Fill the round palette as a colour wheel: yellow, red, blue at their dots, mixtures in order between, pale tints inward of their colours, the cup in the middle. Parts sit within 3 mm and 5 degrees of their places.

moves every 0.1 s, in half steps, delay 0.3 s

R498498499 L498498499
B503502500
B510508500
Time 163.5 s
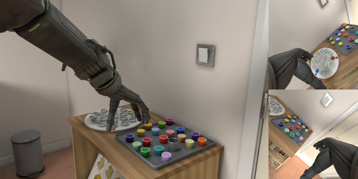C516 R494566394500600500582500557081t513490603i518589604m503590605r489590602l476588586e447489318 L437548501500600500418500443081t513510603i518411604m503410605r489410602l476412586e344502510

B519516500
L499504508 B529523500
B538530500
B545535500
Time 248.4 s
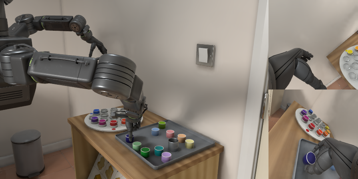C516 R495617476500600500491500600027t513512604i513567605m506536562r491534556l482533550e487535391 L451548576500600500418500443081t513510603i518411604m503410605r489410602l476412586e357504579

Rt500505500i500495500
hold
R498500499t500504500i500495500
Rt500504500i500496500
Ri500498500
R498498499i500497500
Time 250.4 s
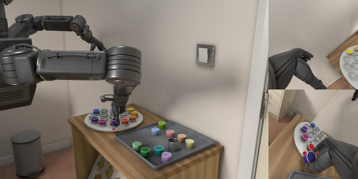C516 R478607498500600499473501596017t513518604i513560605m506536554r492533549l482533544e492531409 L451548576500600500418500443081t513510603i518411604m503410605r489410602l476412586e357504579

R398502620502468501500m500501500r500501499l500501499
R406508609502472501500
R420514593502478501500
R441520567
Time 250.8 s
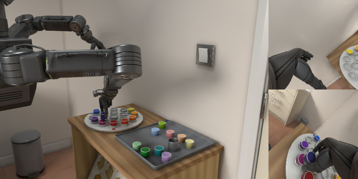C516 R462606517500600499455500589017t513519604i513560605m506537553r492534548l482534544e493532432 L451548576500600500418500443081t513510603i518411604m503410605r489410602l476412586e357505579

R463524543503492499500
R481520520r500501500
hold
hold
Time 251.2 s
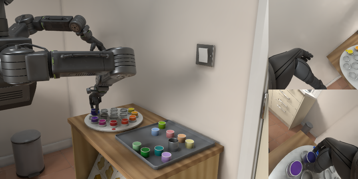C516 R449608532500600499443500582018t513519604i513560605m506538553r492535547l482535543e488536450 L450548576500600500418500443081t513510603i518411604m503410605r489410602l476412586e357504579

hold
hold
hold
R499498497
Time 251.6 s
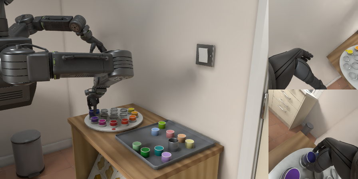C516 R447611535500600500442500582018t513519604i513560605m506538553r492536547l482535543e487539453 L451548576500600500418500443081t513510603i518411604m503410605r489410602l476412586e357504579

hold
R500498496
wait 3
R500502496
R501506496
R501516496
R501522496e497514503
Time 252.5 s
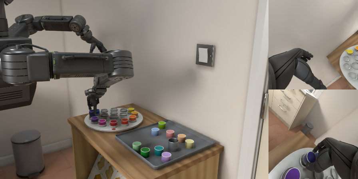C516 R447611535500600500442500582018t513519604i513560605m506538553r492536547l482535543e487539453 L451548576500600500418500443081t513510603i518411604m503410605r489410602l476412586e357504579

R499522497e496514505
R497518497e496506509
Re497504507
hold
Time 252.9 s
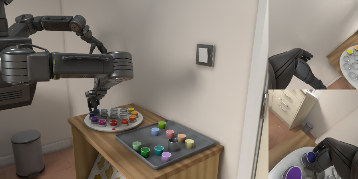C516 R447613535500600500442500582018t513519604i513560605m506538553r492536547l482535543e486540453 L451548576500600500418500443081t513510603i518411604m503410605r489410602l476412586e357504579

hold
hold
hold
R499502497t501509498i501491498
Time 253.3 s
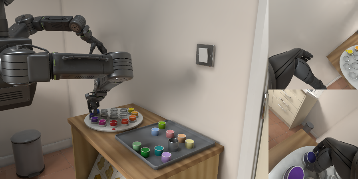C516 R447615535500600500442500582018t513519604i513560605m506538553r492536547l482535543e486540454 L451548576500600500418500443081t513510603i518411604m503410605r489410602l476412586e357505579

Rt500503500i500497500
Rt500499500i500501500
R501500498t500499500i500501500
R501490496t500498500i500502500
R502474494t500498500i500502500
R511456483500502500500t500495500i500505500m500500501r500499501l500500501
R523444470500504500500m500499504r500499504
R544442444500508500500m500500505r500499503l501498504
R566450421500514500500m500500505r500499506l500499503
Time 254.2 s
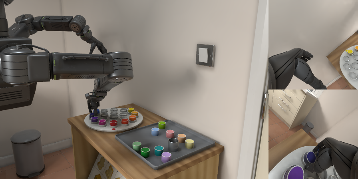C516 R447614535500600500442500582022t512516604i513562605m506538553r492536547l482535543e486540454 L451548576500600500418500443081t513510603i518411604m503410605r489410602l476412586e357504579

R583464402499518502500m499500505l500499504e532472383
R592480390499522502500m499499504l500499503e523478373
R595492387500524500500r500500502l501499503
R596498386498528499500
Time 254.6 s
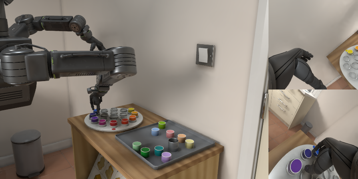C516 R453606529500600500445500584028t512512604i513567605m506538558r492534551l482534546e490535445 L450548576500600500418500443081t513510603i518411604m503410605r489410602l476412586e357504579

R598500386498530499500m500500501
R598500386498530499500
R598500386500530500500e484500375 Le505500498
R596500386500530500500
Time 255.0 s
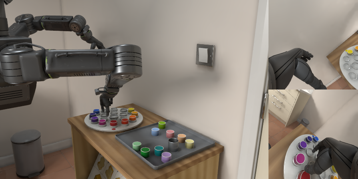C516 R467604512500600501456499590028t512512604i513567605m505537562r492534555l482533550e493532425 L451548576500600500418500443081t513510603i518411604m503410605r489410602l476412586e357504580

R597500388500532500500
R597498388498532499500
R595500387498532499500
R597500388498530499500
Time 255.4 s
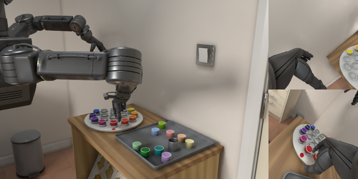C516 R482604495500600501471499596028t512512604i513567605m505537562r492534556l482533550e491532405 L451548576500600500418500443081t513510603i518411604m503410605r489410602l476412586e357504579

R597500388498528499500e462504422
R597500388498528499500e462502433
R595502387500526500500
R594508391500524500500
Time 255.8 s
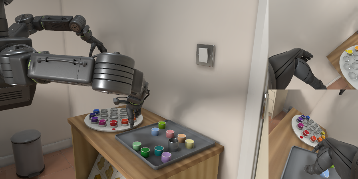C516 R498604478500600501487499599028t512512604i513567605m505537562r492534556l482533550e486533388 L451548576500600500418500443081t513510603i518411604m503410605r489410602l476412586e357504579

R583518402500520500500
R567530419498514499500
R547536443498510499500
R527536466
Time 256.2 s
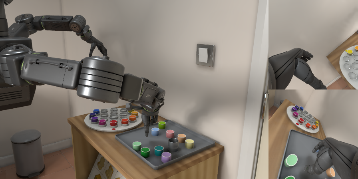C516 R513605461500600501502499600028t512512604i513567605m505537562r492534556l482533550e480534378 L451548576500600500418500443081t513510603i518411604m503410605r489410602l476412586e357504579

R513526484
hold
hold
hold
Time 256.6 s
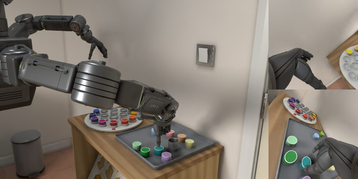C516 R522610451499600500508500600028t512512604i513567605m505537562r492534556l482533550e478536376 L451548576500600500418500443081t513510603i518411604m503410605r489410602l476412586e357504579

hold
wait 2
R497498501
R497498503
hold
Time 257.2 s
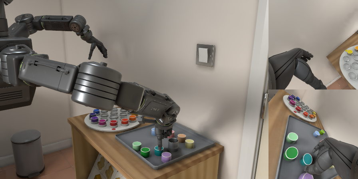C516 R523612450500600500509500600028t512512604i513567605m505537562r492534556l482533550e478537376 L451548576500600500418500443081t513510603i518411604m503410605r489410602l476412586e357504579

hold
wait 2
R496510499
R496520499
R496528499
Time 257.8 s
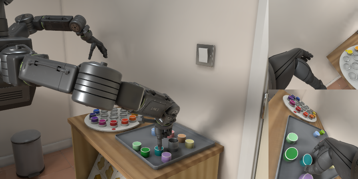C516 R522612450500600500509500600028t512512604i513567605m505537562r492534556l482533550e479537376 L451548576500600500418500443081t513510603i518411604m503410605r489410602l476412586e357504579

R497528501
R497520501
hold
hold
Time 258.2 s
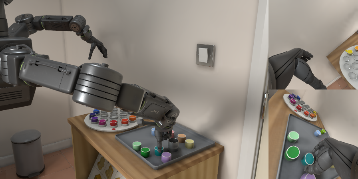C516 R522615450500600500509500600028t512512604i513567605m505537562r492534556l482533550e479537377 L451548576500600500418500443081t513510603i518411604m503410605r489410602l476412586e357504579

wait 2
R498500499t500505500i500495500
hold
R498500499t500505500i500495500
Rt500504500i500494500
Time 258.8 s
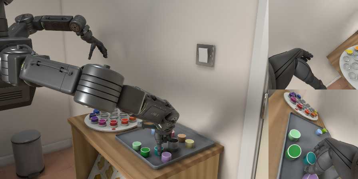C516 R522617450500600500509500600028t512512604i513567605m505537562r492534556l482533550e479538378 L451548576500600500418500443081t513510603i518411604m503410605r489410602l476412586e357504579

Rt500504500
Rt501500500i500498500
Rt501505499i501495499m500500499r500500499
R498496499t501510498i501490498m500500497r500500497l500500498
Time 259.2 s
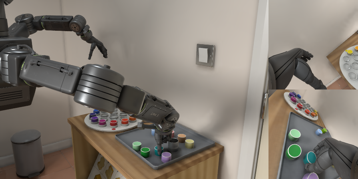C516 R522617450500600500509500600020t512517605i513561606m505537562r492534556l482533550e479538378 L451548576500600500418500443081t513510603i518411604m503410605r489410602l476412586e357504579

R497486501t500513497i501488497
R494474504t500512498m500500497l501500498
R487458516t500513498i501487497m500500497r500500498l501500498
R478448534500498500500r500500498e504480501
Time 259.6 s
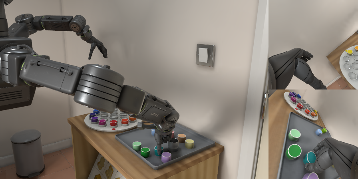C516 R522617450500600500509500600018t513518604i513560606m505537560r492534554l482533549e479538378 L451548576500600500418500443081t513510603i518411604m503410605r489410602l476412586e357504579

R461448564500496500500t501513497m500500497r500500498l500500498e513478516
R444456592500494500500e523478533
R432470610500492500500i502487497m500500498r500500498l500500498e534482550
R425482621500492500500m500500498r499500498e540484568
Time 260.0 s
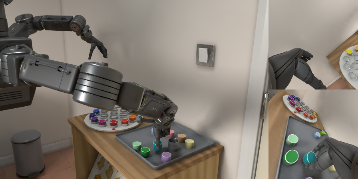C516 R521611453500600500508500600018t512518605i512559605m505537557r492534551l483533546e479537377 L451548576500600500418500443081t513510603i518411604m503410605r489410602l476412586e357504579

R424492625500492500500e543484580
R423496626502492501500e544482593
R421498626502490501500m500501499r500501499l500501499e542486599
R421498626502490501500e538486608
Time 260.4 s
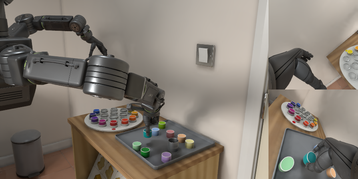C516 R511607470500600499505501600017t512518604i512560605m505537554r492534549l483533544e483534383 L451548576500600500418500443081t513510603i518411604m503410605r489410602l476412586e357504579

R421498626500490500500
R421498626500490500500
R423498626501490498500r500501499l500501500
R423498626502490501500e513498624
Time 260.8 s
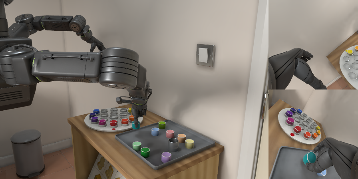C516 R500607489500600499500501600018t512518604i512560605m505538553r492534548l482534543e489531397 L451548576500600500418500443081t513510603i518411604m503410605r489410602l476412586e357504579

R423498626503490499500
R422498624502490501500
R422498624502490501500
R422498624502490501500e481514628
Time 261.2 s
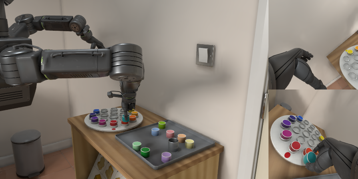C516 R488607509500600499494501600018t512518604i512560605m505538553r492535548l482534543e493530416 L451548576500600500418500443081t513510603i518411604m503410605r489410602l476412586e357504579

R424498625503490499500e472510629
R424498625503490499500
R424500625503492499500
R425502623500492500500
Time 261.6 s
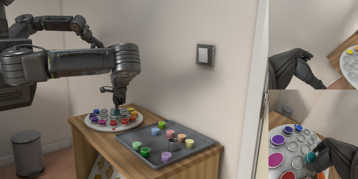C516 R477607528499600499489501599018t512518604i512560605m505538553r492535547l482535543e492532436 L451548576500600500418500443081t513510603i518411604m503410605r489410602l476412586e357504579

R432506610
R441512593502494501500
R458518567e456528566
R472522543503498499500
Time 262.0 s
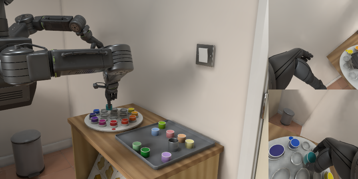C516 R465607547500600499484501599018t512518604i512560605m505538553r492535547l482535543e486534455 L451548576500600500418500443081t513510603i518411604m503410605r489410602l476412586e357504579

R487518521
hold
hold
hold
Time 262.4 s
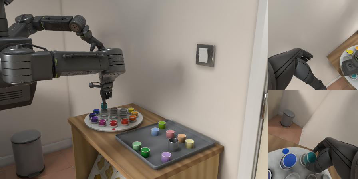C516 R458610558500600499482501598018t512518604i512560605m505538553r492535547l482535543e479538467 L450548576500600500418500443081t513510603i518411604m503410605r489410602l476412586e357504579

hold
R499498497
Rt500512498r500501499l500501499
R500498496
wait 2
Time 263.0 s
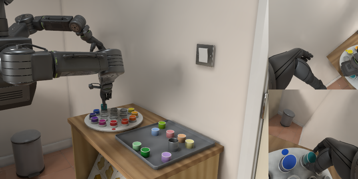C516 R458611559500600500482500598018t512518604i512560605m505538553r492535547l482535543e477539468 L451548576500600500418500443081t513510603i518411604m503410605r489410602l476412586e357504579

hold
hold
R501502496
R501506496
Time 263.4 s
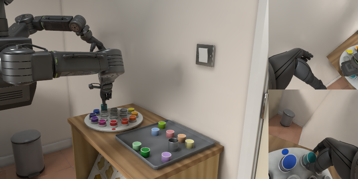C516 R458611559500600500482500598018t512518605i512559605m505538553r492536547l482536542e478539468 L451548576500600500418500443081t513510603i518411604m503410605r489410602l476412586e357504579

R500514496
R500520496
R497522497
R499518497
hold
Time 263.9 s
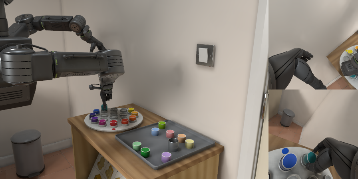C516 R459612559500600500482500598018t512518605i512559605m505538553r492536547l482536542e478540468 L451548576500600500418500443081t513510603i518411604m503410605r489410602l476412586e357504579

hold
hold
hold
R499500497t500506499i501493499
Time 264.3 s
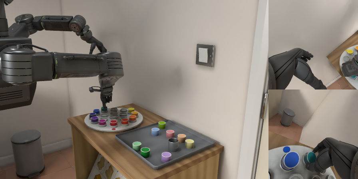C516 R459615559500600500482500598018t512518605i512559605m505538553r492536547l482536542e477542469 L451548576500600500418500443081t513510603i518411604m503410605r489410602l476412586e357504579

R499502497t501500500i500499500
Rt500499500i500501500
R500498496t500499500i500502500
R500488494t500498500i500502500
R502474490t500497500i500503500
R508458475t500495500i500505500m500499503r500499503l500499503
R518448455m500500505l500499502
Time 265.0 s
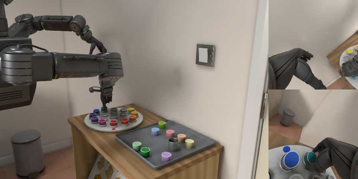C516 R459615559500600500482500598021t512516605i512561606m505538553r492536547l482536542e477542469 L451548576500600500418500443081t513510603i518411604m503410605r489410602l476412586e357504579

R532452420m500500505r500499506l500499503e548454429
R548460392500502500500m500500505r500499504l501498503e559454403
R557476370m500499504r500500503l501498503e557462385
R561486359499504502500t501500500m500499503r500500502l501499503e553474375
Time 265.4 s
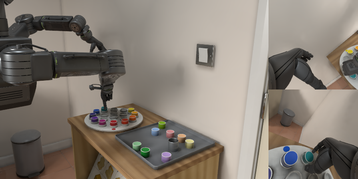C516 R460611556500600500482500598027t512512605i512566606m505537556r492535549l481535544e479539466 L450548576500600500418500443081t513510603i518411604m503410605r489410602l476412586e357504579

R561494354e545478363
R562498352m500500501r500500502e535482359
R562500352499504502500l500500501e525490357
R562500352r500499501l500500501e515490357
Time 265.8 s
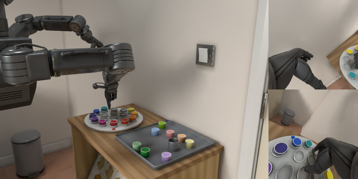C516 R468606540500600500483500599028t512511605i512567606m505537561r492535553l482533548e488532450 L451548576500600500418500443081t513510603i518411604m503410605r489410602l476412586e357504579

R562500352498504499500l500500501
R562500352498504499500
R561500354
R563502355499504502500
